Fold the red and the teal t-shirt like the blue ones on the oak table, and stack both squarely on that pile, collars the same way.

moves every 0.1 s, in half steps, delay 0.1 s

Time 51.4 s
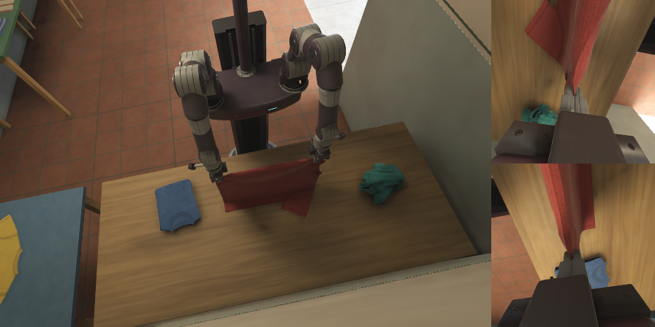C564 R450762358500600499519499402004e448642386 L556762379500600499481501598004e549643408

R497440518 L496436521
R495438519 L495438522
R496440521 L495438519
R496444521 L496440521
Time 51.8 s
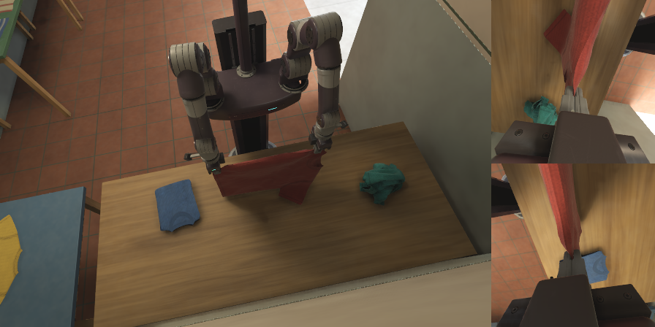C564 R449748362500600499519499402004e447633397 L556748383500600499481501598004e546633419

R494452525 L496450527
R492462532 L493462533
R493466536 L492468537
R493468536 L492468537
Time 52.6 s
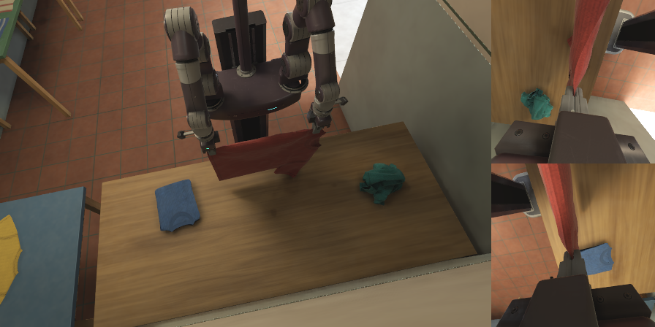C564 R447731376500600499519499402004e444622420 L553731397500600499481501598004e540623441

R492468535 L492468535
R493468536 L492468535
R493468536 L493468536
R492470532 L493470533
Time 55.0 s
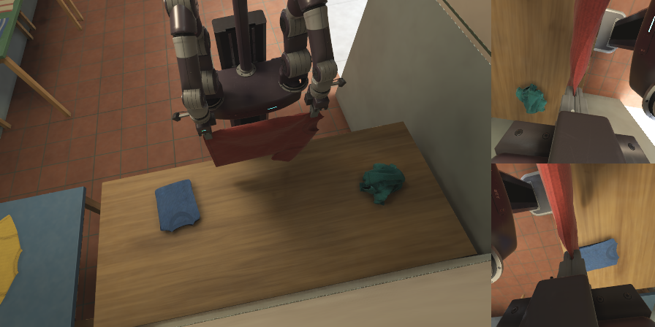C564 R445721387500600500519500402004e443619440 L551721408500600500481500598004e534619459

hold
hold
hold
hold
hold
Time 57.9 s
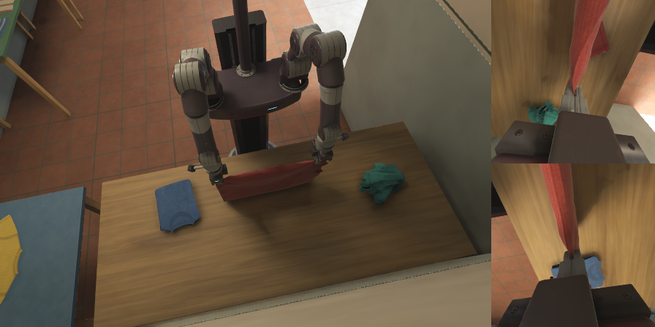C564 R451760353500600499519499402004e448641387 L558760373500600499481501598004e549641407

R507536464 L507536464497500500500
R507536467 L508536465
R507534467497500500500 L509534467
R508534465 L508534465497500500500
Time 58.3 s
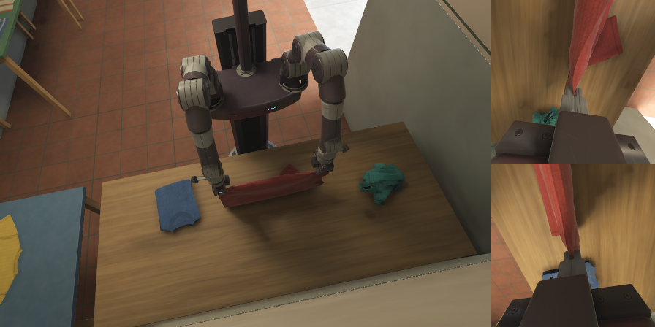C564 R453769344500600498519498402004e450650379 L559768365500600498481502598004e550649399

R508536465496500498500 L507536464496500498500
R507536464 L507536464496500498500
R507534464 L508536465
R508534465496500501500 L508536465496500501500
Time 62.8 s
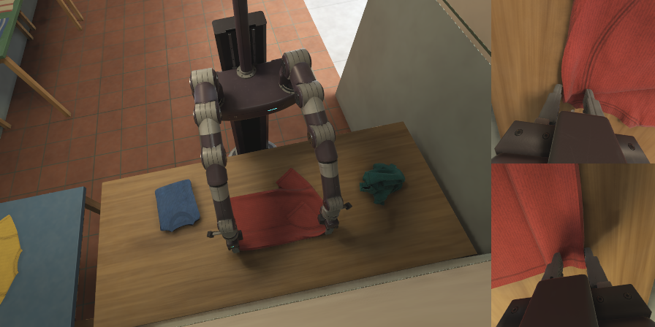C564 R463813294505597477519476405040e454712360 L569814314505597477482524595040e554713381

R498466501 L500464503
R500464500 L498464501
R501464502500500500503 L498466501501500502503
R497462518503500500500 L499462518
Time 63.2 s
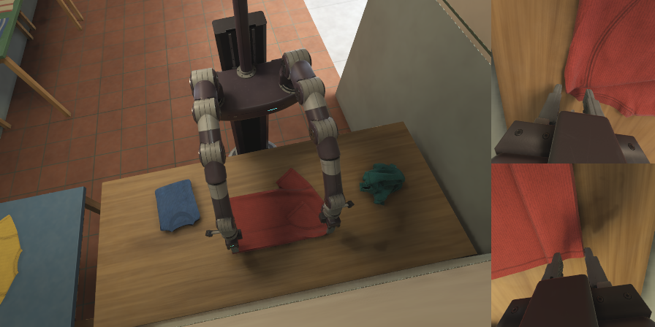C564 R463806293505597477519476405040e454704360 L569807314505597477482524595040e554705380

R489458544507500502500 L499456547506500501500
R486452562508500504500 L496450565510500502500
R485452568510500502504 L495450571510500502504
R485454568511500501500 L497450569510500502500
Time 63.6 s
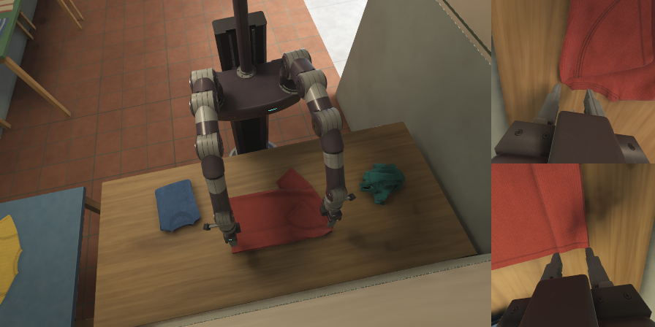C564 R461797301504598480519480404043e453690361 L569797322504598480481520596043e555690381

R486454565511500501503 L497452567511500501503
R486454565510500502500e496434514 L495452568511500501500e502468509
R486454565510500502500 L497452569511500504500
R486466565510500502500 L492462573510500502500
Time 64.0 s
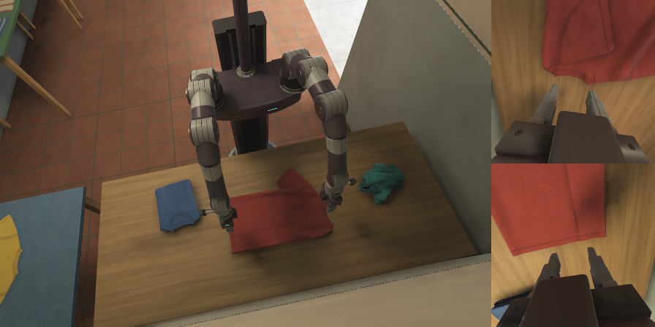C564 R459787315503599487519486403050e452674365 L568787336503599487481513597050e555674386

R486484565508500501500 L487484580
R484496564507500502500 L484496582506500501500
R484500564507502502500 L482500583507500502500
R486500565506502501500 L484500582507498502500
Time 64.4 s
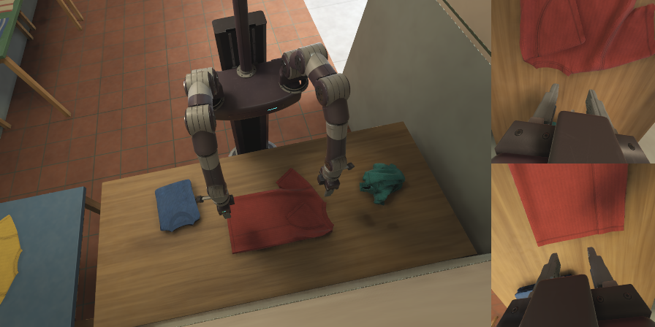C564 R456782329501600492519492402050e451665369 L566782353502600491482509598050e555664392

R486498565506500501500 L484500582507498502500
R487496564506500501500 L482500583507500502500
R487498564507500502500 L482500583507500499500
R486500565507500502500 L484500582507500499500
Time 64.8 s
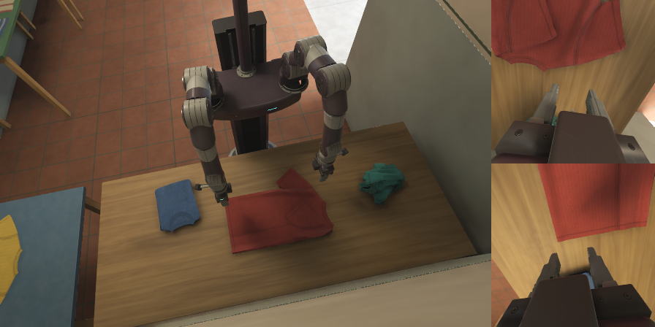C564 R453782342501600495519495402050e450660372 L563782369500600495481505598050e555659397

R484498564506500501500 L483500581506500501500
R489498547 L488498561504500502500
R496498521
L499500506
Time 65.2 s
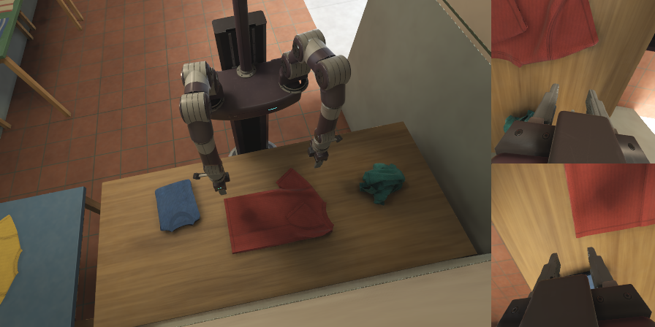C564 R450782356500600499519499402050e449658375 L559782387500600499481501598050e555656401

hold
hold
hold
R498498504
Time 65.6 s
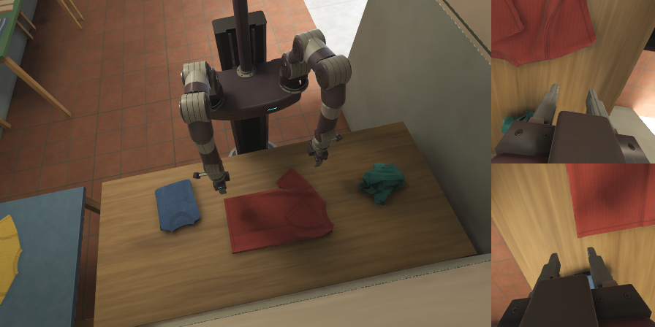C564 R451782356500600500519500402050e449658375 L559782388500600500481500598050e555656401

hold
R500498503
hold
hold
R500502500500500500496 L496502501500500500496
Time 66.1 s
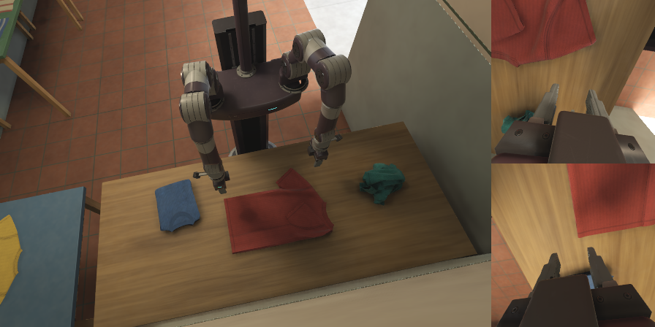C564 R450782357500600500519500402050e449658375 L559782388500600500481500598050e555656401

R502524493 L477526500
R504546486500500500497 L458550498500500500497
R503556482 L448560496
R503558482500500500496 L446560497500500500496e462556459
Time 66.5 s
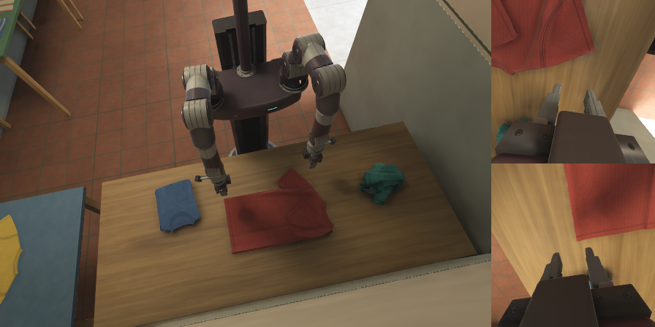C564 R451788355500600500519500402043e450663372 L554788388500600500481500598043e552661397

R505556483 L446558497
R505554483498500501497 L446558497497500500497
R505554483 L448560498
R506554485 L452558498
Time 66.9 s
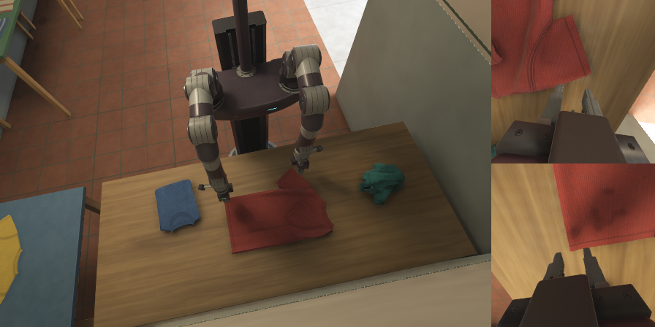C564 R452803350500600501519501402036e451676366 L541804387501600501481500598036e542674390

R504542492499500498500 L470544498
R502528499 L490528500
R500522503 L500522503
R500520503 L501522502
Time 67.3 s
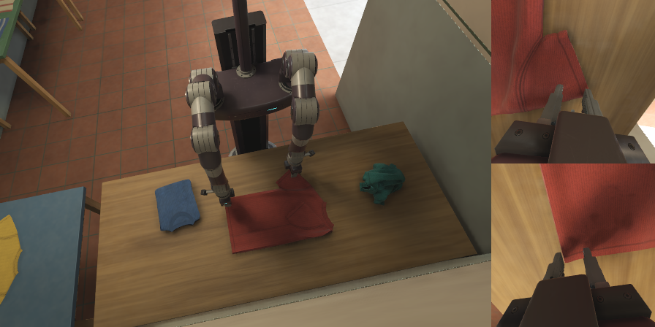C564 R453812348500600500519500402036e451686364 L536813387500600500481500598036e536684387

R500520503 L501522502
R500520500 L500520500
R500512500 L500512503
hold
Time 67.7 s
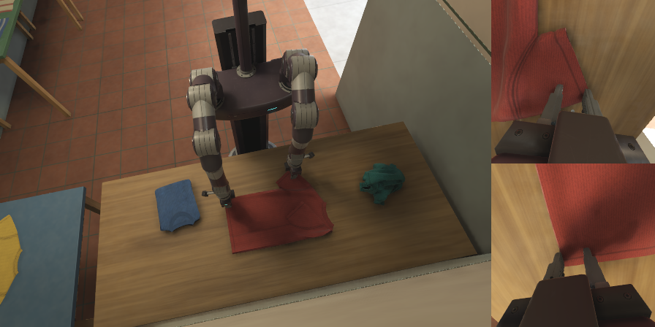C564 R453816348500600500519500402036e451691363 L536818387500600500481500598036e536689386

L501500502
hold
R500498503500500500494 L500500500500500500495
R500498500
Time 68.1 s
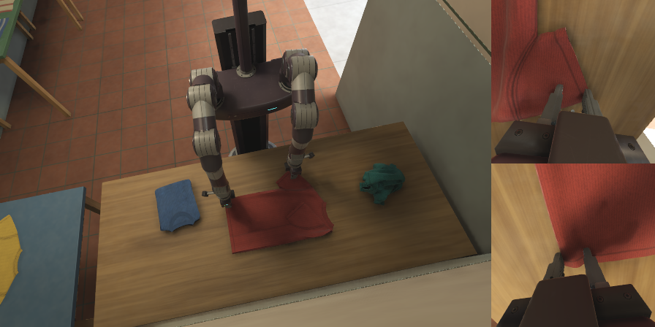C564 R453816348500600500519500402035e451691363 L536818387500600500481500598036e536690386

R502500496500500500495 L500500497500500500490
R502500496 L502500496
R502498496500500500495 L502500496500500500494
R502498496 L502500496
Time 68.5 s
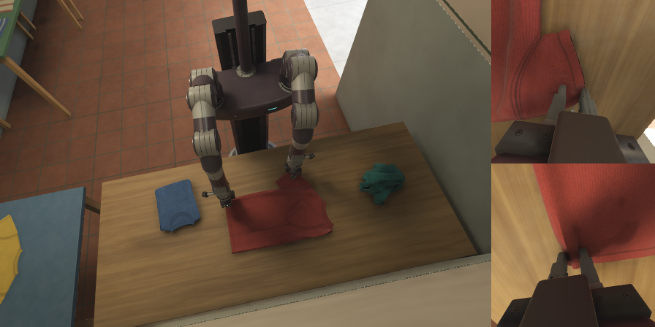C564 R453817347500600500519500402020e451691363 L536818386500600500481500598020e536690386

R502498496500500500494 L502498496500500500494
R502498496 L501498494
R502498496500500500496 L501500494500500500495
R502498496 L502500496
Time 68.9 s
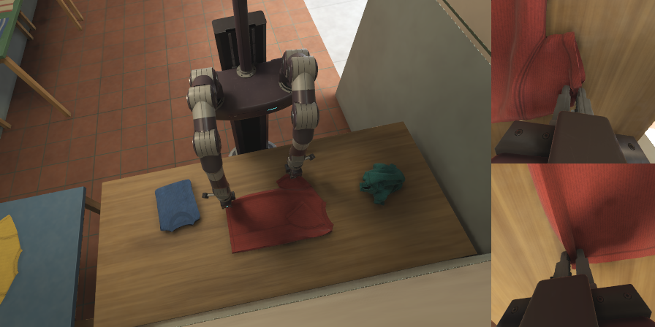C564 R453816346500600500519500402010e452691363 L536818384500600501481499598009e536690386

R502500496500500500497 L502498496498500501497
R500500497 L501498494
R500498497 L502500496500500500503
hold
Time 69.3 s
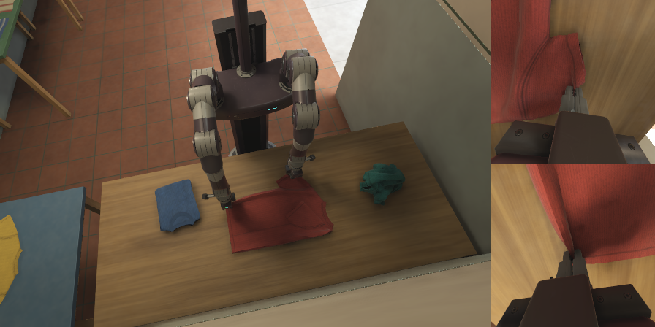C564 R453816345500600501519501402007e452692363 L536817383499600500481500598004e537690386

R500500500 L500498500
L500498500499500498495
hold
hold
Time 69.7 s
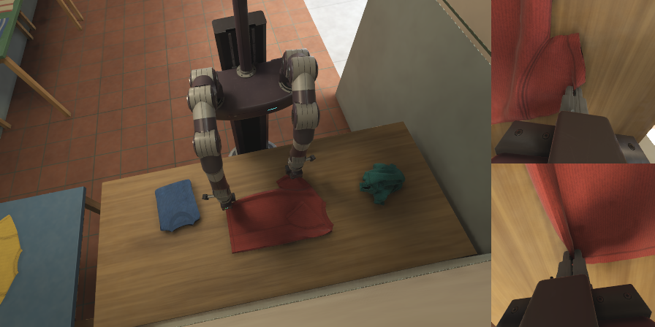C564 R453816344500600501519501402007e452692363 L537817383500600500481500598003e537690386

hold
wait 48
R500492500 L501480494
R502484499 L503460488
R502482499 L504454486
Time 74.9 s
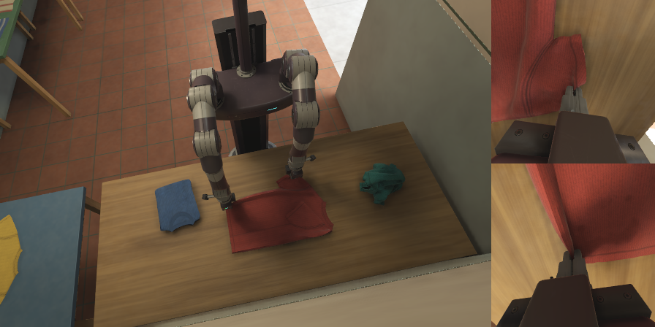C564 R453815344500600501519500402006e452691363 L537814382500600500481500598003e537688386

R500480497498500501495 L504454486
R502480496 L504452486
R502482496500500500500 L503454485
R501486494e502494499 L504462479e503472510
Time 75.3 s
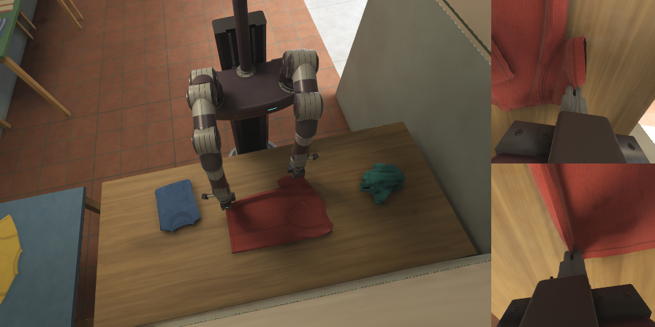C564 R454811343500600500519500402004e452688363 L537804378500600500481500598003e537678387

R502488493 L506470475e503480507
R504488492 L507474474e506484501
R502490490 L507474471e506486501
R502492490 L506474472
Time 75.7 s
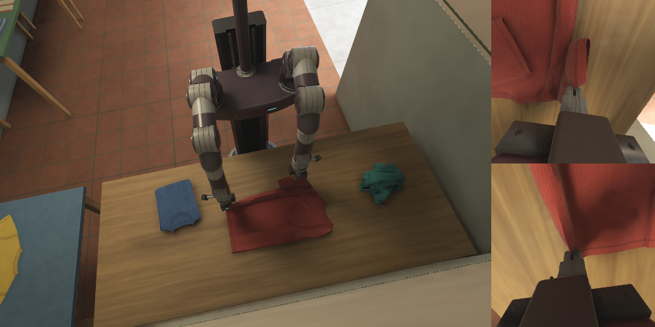C564 R454809341500600500519500402004e452686363 L539798372500600500481500598003e538672388

R502488490 L506474472
R502488493 L506474472
R502490493 L507474471
R502492490 L507480467
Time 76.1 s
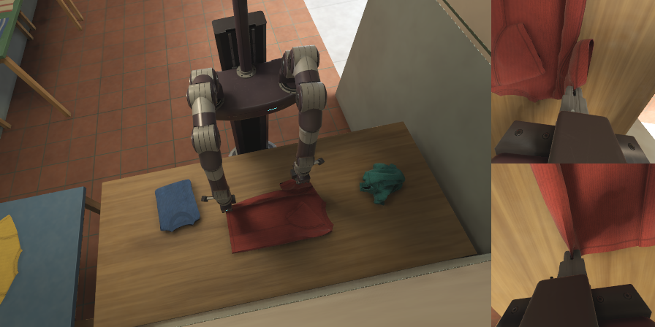C564 R454807339500600500519500402004e452685363 L540792365500600500481500598003e539669389

R503494488 L507488461
R503494488 L510492458
R503494488 L510492458
R504496489 L510490458498500501500
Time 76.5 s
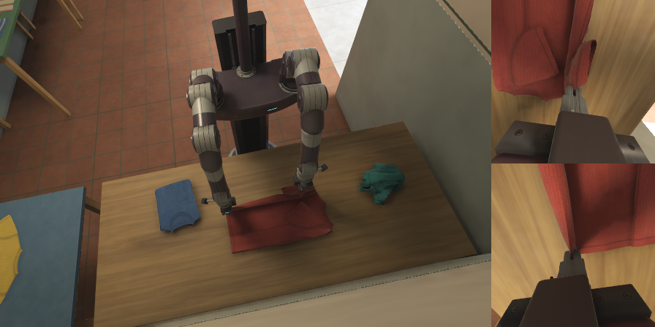C564 R455806335500600500519500402004e452684363 L542790356500600500481500598003e540669388

R504496489 L509492460
R502498490 L507502461
R501500492 L507510461497500500500
R502502493 L508514463
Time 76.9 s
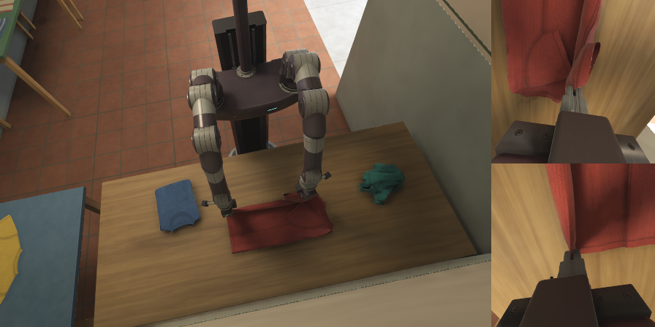C564 R456806333500600500519500402004e453685363 L544790346500600500481500598003e541673385

R502502493 L508516463496500498500
R502502493 L508514463496500498500
R502502493 L508514463494500499500
R502502493 L508514465
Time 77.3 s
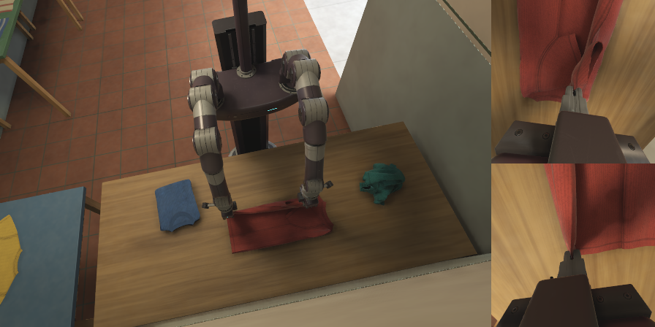C564 R456807331500600500519500402004e453687362 L545794337501600498481502598003e542680382

R502502493 L508516465
R502504493 L506522469497500500500
R502506493 L506528475494500499500
R501508494 L505530478
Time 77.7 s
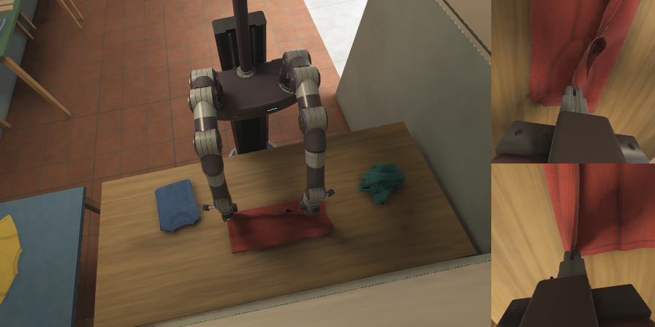C564 R456808329500600500519500402004e453689362 L547799330501600497481504598003e542688380

R500508497 L504530479496500498500
R501508494 L505530481
R502508496 L507532479497500500500
R502508496 L505532478494500499500
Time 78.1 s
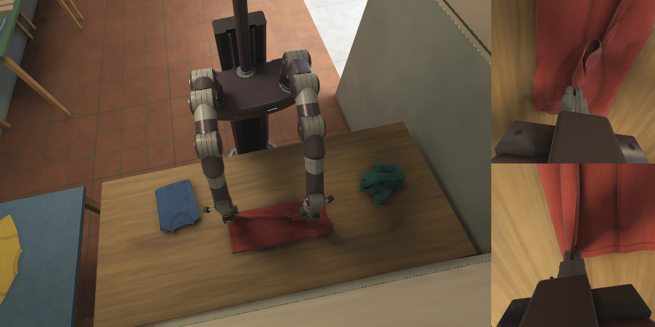C564 R457810327500600500519500402004e453691361 L548806325501600495481506598003e543698379

R502508493 L505528481
L502516490
hold
hold
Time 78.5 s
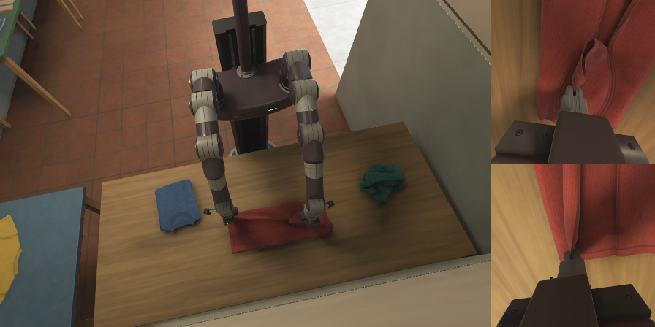C564 R457812326500600500519500402004e453694361 L548811321502600493481507598003e543708379

L500496503
hold
R500498500500500500530 L500498500500500500531
R502498490 L504498489497500500500
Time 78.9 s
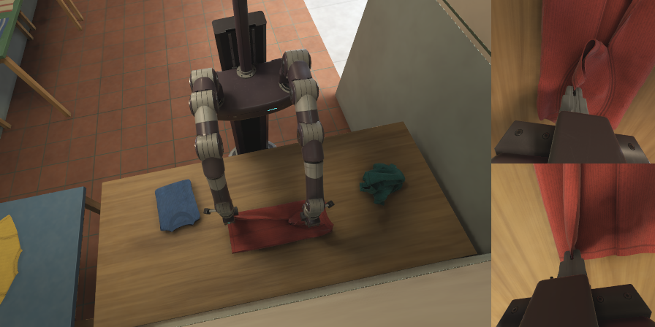C564 R457812326500600500519500402004e453694361 L548811321502600493481508598003e543708379

R505496481500500500516 L505494478494500499528
R505488481 L505486481
R504480486 L503480488497500500500
R504476489 L502476490496500498500
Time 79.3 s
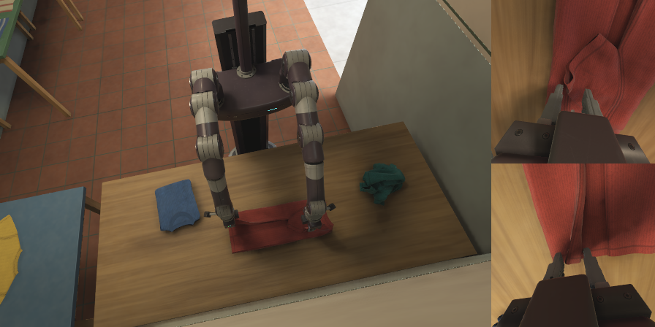C564 R458810322500600500519500402036e453695361 L549809316502599490481510598036e543711379

R502478490499500498504 L502476493496500498504
R502478490 L502476493496500501500
R501474492500502500500 L501472494497500500500
R495452504500512500500 L493452511
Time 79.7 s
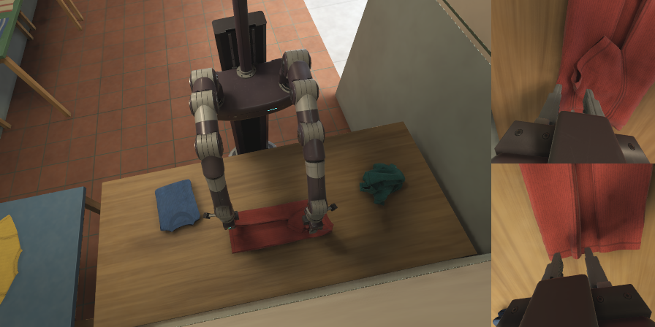C564 R458806320500600500519500402040e453692361 L550805314502599487481513597040e543707378

R489428519500524500503 L485428522500500500503
R486416527500530500500 L479418532503500500500
R484412528501530502500 L479416535506500501500
R484416528503530500500 L479418532
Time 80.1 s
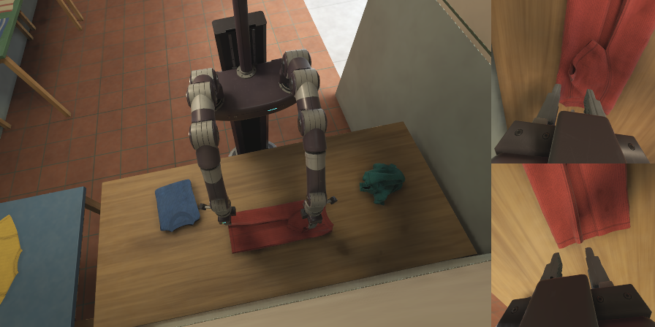C564 R456790323500600499501499400043e452678363 L547790319503599488481512597043e542690379

R486422524503528500500 L481426528504500502500
R491452515501518502500 L489454519504500502500
R498484507 L496484508503500500503
R501498502
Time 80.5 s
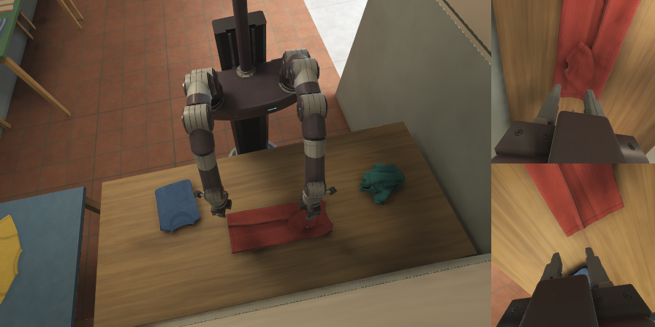C564 R453777327500600500484500401043e450664368 L544777323502599490481510598043e540675382

hold
hold
L498496504500500500503
hold
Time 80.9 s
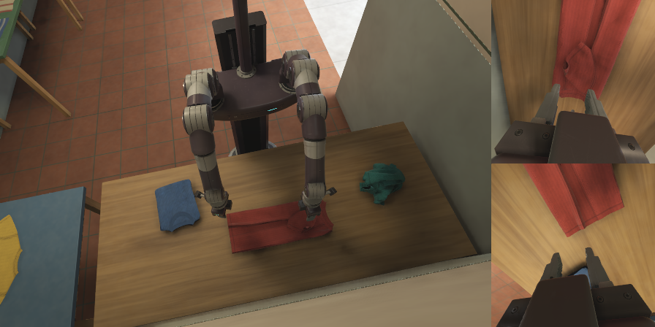C564 R454777326500600500484500401043e450664368 L544777323502600490481510598046e540675382

L500498503
hold
hold
hold
hold
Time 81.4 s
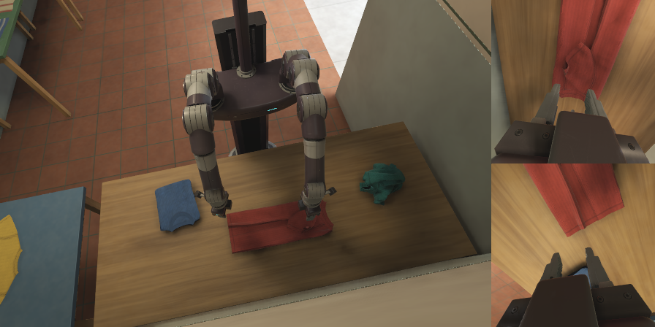C564 R454777327500600500484500401043e450664368 L543777323502600490481510598046e540675382

B502500496
B507500485
B514500470
B520500455
